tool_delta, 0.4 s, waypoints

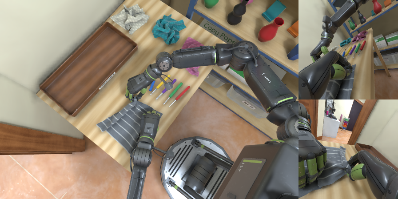R -53 886 231, -14 92 -36, -92 -26 -29, 0, tips 15 44 122, 21 57 125, 4 54 124, -13 52 122, -27 53 109. L 41 919 153, 17 90 41, -13 43 -89, 0, tips 15 -45 123, 21 -53 126, 4 -50 125, -13 -47 122, -28 -49 109. Base. Camera 933, 1 97 25, 100 -1 0

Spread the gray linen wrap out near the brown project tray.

R485508499493493514501t501508497i500492497m500499500r500501500l500501500 L500501500t502489496i499508497m500503498r500500500l500500500 B500499500
